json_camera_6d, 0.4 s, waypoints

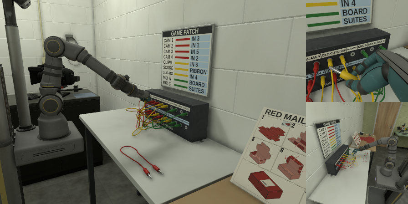R -38 -6 1146, 12 50 86, 98 7 -18, 4, tips 14 27 104, 14 48 106, 6 38 52. Base. Camera 459, 1 -97 -24
{"arm": {"position": [-0.038, -0.006, 1.146], "rotation": [0.151, -0.864, 0.480, 0.982, 0.073, -0.176], "gripper": 0.004, "thumb": [0.014, 0.027, 0.104], "index": [0.014, 0.048, 0.106], "middle": [0.006, 0.038, 0.052]}, "base": [0.000, 0.000, 0.000]}

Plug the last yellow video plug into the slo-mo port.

{"arm": {"position": [0.004, 0.002, 1.140], "rotation": [0.428, -0.794, 0.431, 0.824, 0.147, -0.547], "gripper": 0.000, "thumb": [0.015, 0.050, 0.094], "index": [0.018, 0.025, 0.094], "middle": [0.006, 0.038, 0.053]}, "base": [0.000, 0.000, 0.000]}
